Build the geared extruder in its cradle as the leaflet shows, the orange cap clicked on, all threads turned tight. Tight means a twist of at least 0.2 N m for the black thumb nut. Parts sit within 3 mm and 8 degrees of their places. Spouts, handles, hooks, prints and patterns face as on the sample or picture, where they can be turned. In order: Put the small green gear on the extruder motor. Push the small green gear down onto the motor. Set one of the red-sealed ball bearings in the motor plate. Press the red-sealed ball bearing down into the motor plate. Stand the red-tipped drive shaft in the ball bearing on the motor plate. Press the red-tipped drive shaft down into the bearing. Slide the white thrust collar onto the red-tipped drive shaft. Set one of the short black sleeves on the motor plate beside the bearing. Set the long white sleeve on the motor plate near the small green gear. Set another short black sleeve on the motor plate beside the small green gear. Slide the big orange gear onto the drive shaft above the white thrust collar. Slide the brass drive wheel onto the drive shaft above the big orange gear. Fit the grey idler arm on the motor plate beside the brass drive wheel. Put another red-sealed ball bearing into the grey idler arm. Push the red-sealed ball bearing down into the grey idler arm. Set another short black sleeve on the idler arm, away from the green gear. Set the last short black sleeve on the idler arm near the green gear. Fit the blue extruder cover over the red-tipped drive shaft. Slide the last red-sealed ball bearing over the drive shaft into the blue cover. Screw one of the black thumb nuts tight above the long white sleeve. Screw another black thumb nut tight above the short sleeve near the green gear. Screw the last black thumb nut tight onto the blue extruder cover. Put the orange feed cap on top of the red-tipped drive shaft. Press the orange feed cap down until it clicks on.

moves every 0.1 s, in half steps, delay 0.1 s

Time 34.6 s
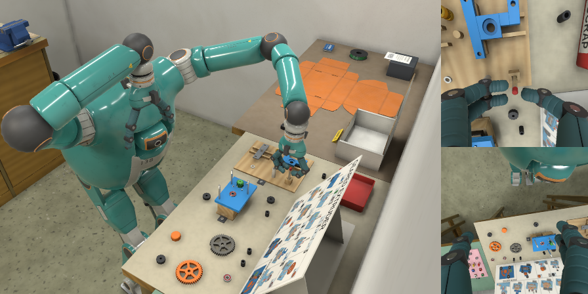C540 R452658460501600500562499579126t500425646i512574647m488574647e404617405 L557719482501600500575499434017t500518629i512484630m488483631e545643553

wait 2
Lt500495500i500505500m500505500
hold
Lt500495500i500505500m500505500
Lt500496500i500505500m500505500
Li500505500m500505500
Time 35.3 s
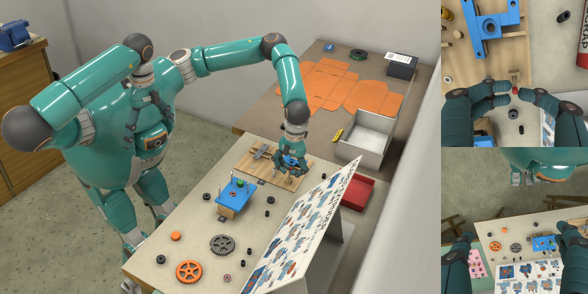C540 R452658460501600500562499579126t500425646i512574647m488574647e404617405 L557719482501600500575499434006t500512629i512489630m488489631e545643553

Lt500497500i500505500m500505500
Lt500496500i500505500m500505500
Lt500500499i500501499m500501499
Lt500498498i500502498m500501499
Lm500500498
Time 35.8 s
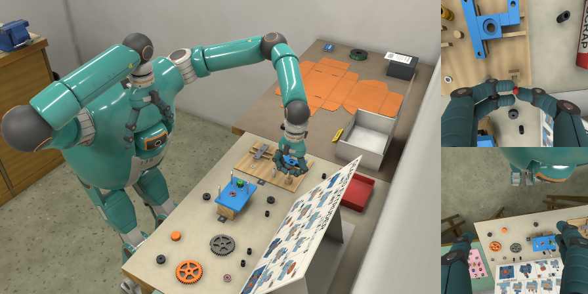C540 R452658460501600500562499579126t500425646i512574647m488574647e404617405 L557719482501600500575499434001t500511630i512492631m488494630e545643554

Lt500496498i500504498m500502499
hold
hold
L500490500
L500480500
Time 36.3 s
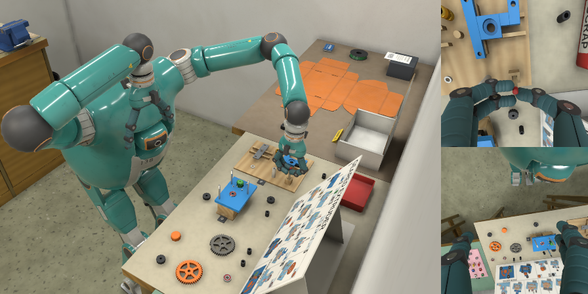C540 R452658460501600500562499579126t500425646i512574647m488574647e404617405 L557719482501600500575499434000t500510629i512491631m488496629e545643554

L500462500
L495446496
L474438485
L448440473e485464481
L424460462e483466467
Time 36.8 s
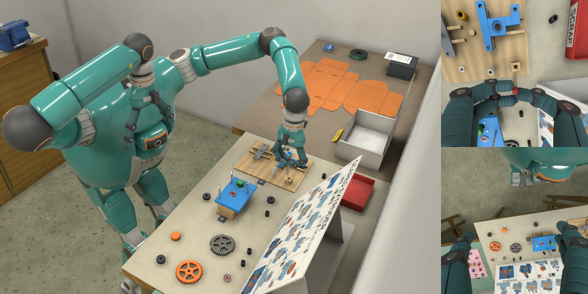C540 R452658460501600500562499579126t500425646i512574647m488574647e404617405 L551705479501600499575499434000t500510629i512491631m488496629e543636552

L410478454
L403490449
L404494447499500502500
L404496447
L405498450
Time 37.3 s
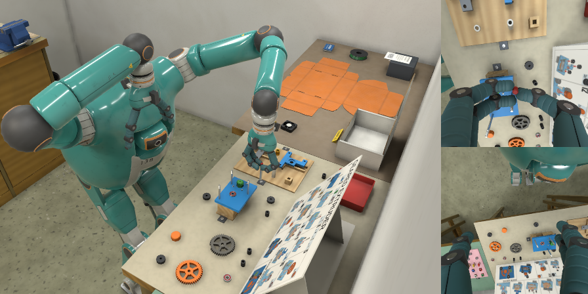C540 R452658460501600500562499579126t500425646i512574647m488574647e404616405 L526702465501600499575499434000t500510629i512491631m488496629e537632538

L412500453e469486441
L426506461
L454512475
L475514486
L491510496
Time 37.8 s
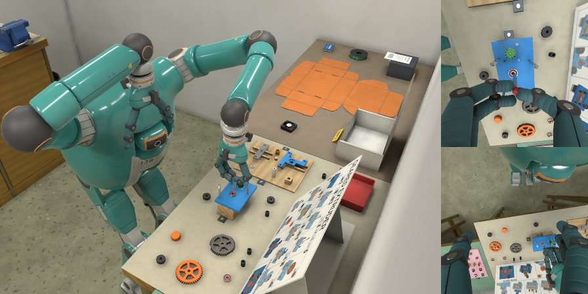C540 R452658460501600500562499579126t500425646i512574647m488574647e404617405 L509704456501600499575499434000t500510629i512491631m488496629e532630526

hold
hold
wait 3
L503500500
hold
hold
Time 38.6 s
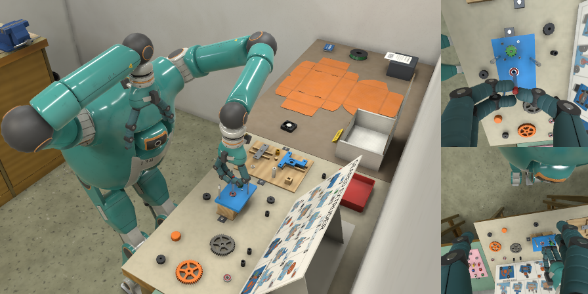C540 R452658460501600500562499579126t500425646i512574647m488574647e404617405 L509704456500600499575499434000t500510629i512491631m488496629e532631526

hold
L500502503499500502500
L499502504496502505500
L499502504
L500502503
hold
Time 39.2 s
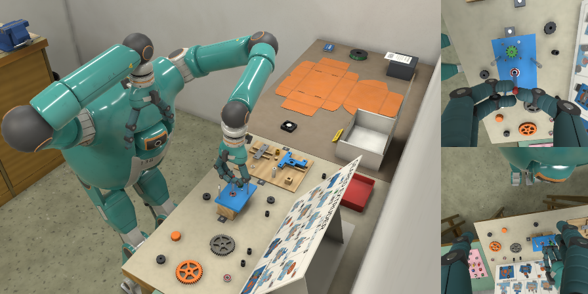C540 R452658460501600500562499579126t500425646i512574647m488574647e404617405 L509705457498600497575500433000t500510629i512491631m488496629e533631528

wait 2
L500502500
L500506500
L500508500
L500510500
hold
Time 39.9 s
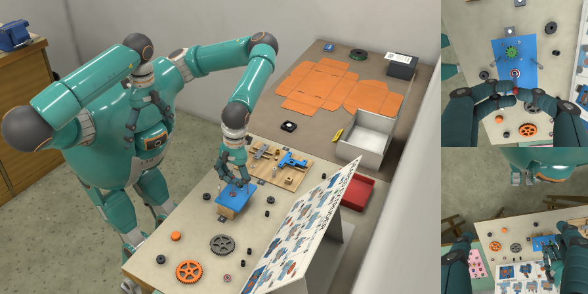C540 R452658460501600500562499579126t500425646i512574647m488574647e404617405 L509706457498600497575500434000t500510629i512491631m488496629e533632527

Lt500498499i500505497
hold
L500500500500498500500
hold
hold
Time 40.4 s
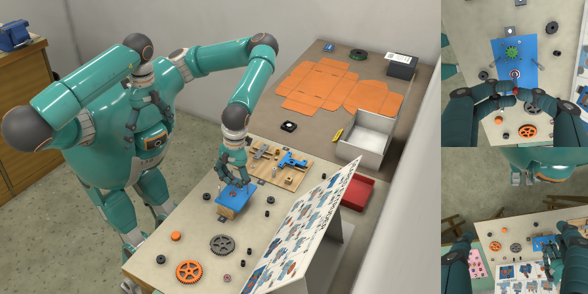C540 R452658460501600500562499579126t500425646i512574647m488574647e404617405 L509707457498600497575500434000t500510630i512491631m488496629e533632527

Li500504498
Lt500499500i500501499
Lt500501500i500499500m500499500
Lt500502500i500498500m500497500
Lt500504500i500496500m500496500
Lt500505500i500495500m500495500
Lt500505500i500494500m500491501
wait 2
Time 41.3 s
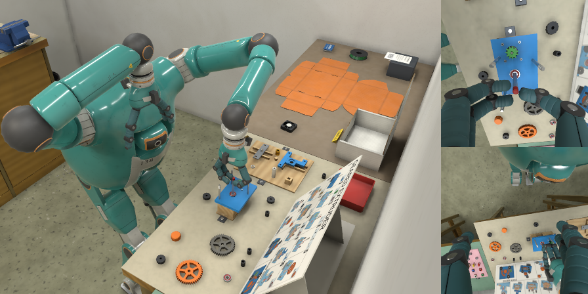C540 R452658460501600500562499579126t500425646i512574647m488574647e404617405 L509706457498600497575500434012t500516630i512485631m488488630e533632527

hold
hold
hold
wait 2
L500488500
L500478500
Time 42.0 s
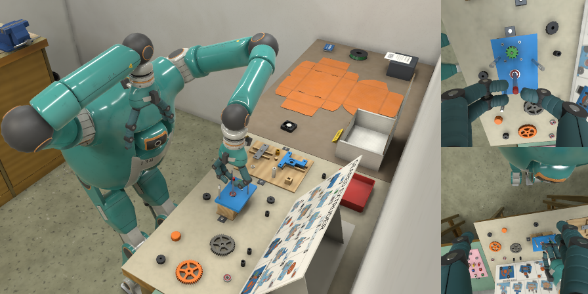C540 R452658460501600500562499579126t500425646i512574647m488574647e404617405 L509706457498600498575500434016t500517630i512484631m488485630e533632528

L496472505501500498500
L494476511504500498500
L492490517505500496500
L493504520505500496500
L495512514
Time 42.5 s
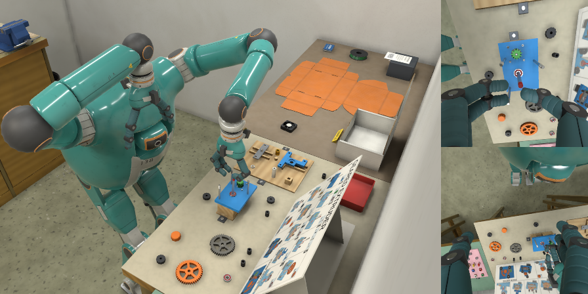C540 R452658460501600500562499579126t500425646i512574647m488574647e404617405 L508702460501600500575500434016t500517630i512484631m488485630e532629529

L498514503
L498516499502500501500
L498518499m500499500
L500520500
L500520500
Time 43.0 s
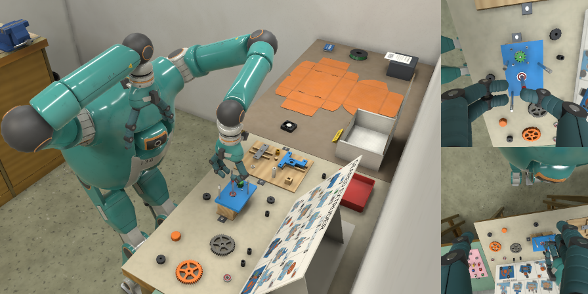C540 R452658460501600500562499579126t500425646i512574647m488574647e404617405 L507705460500600501575500434015t500516628i512484631m488484630e532630528

L500522500t500502502
L500526500
L500524503t500504505
Lt500506507
Lt500507509
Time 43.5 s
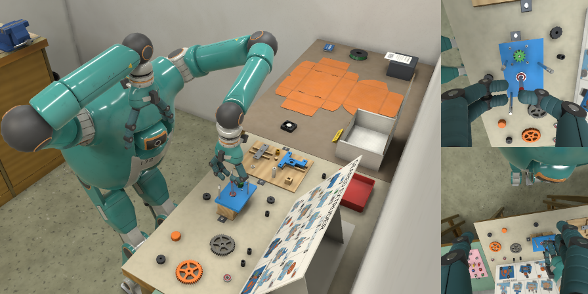C540 R452658460501600500562499579126t500425646i512574647m488574647e404617404 L507706460501600500575499434012t500513624i512484631m488484630e533631528

Lt500508510
Lt500509511
Lt500510511
L502518504t500513511i500499499m500499500
L502500504t500514511
L502480507t500514511i500499500
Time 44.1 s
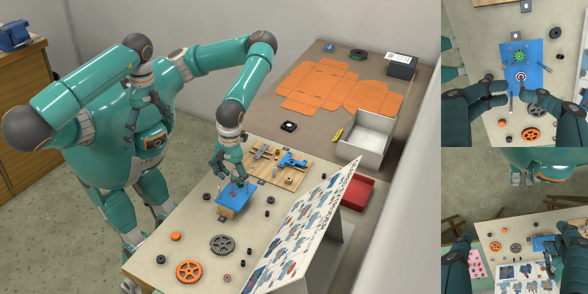C540 R452658460501600500562499579126t500425646i512574647m488574647e404617404 L507705460501600500575499434018t500518630i512483630m488483630e533630528

L509474517
L519478532e509484537
L528500552500502500500t500495496e519490555
L538522569t500491493
L542540577500502500500
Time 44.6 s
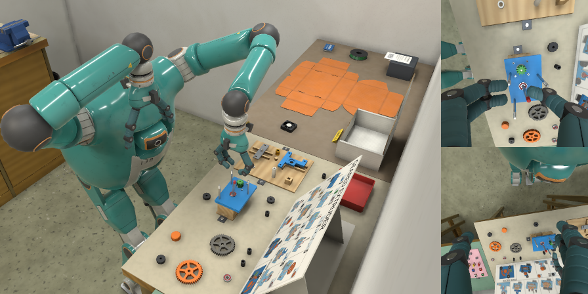C540 R452658460501600500562499579126t500425646i512574647m488574647e404616405 L513703471501600501575500434024t500523633i512483631m488483630e536628539

L543544578t500495496
L543544576500502500500
L543546576
L542550577500502500500e515524579
L539550570e508518572
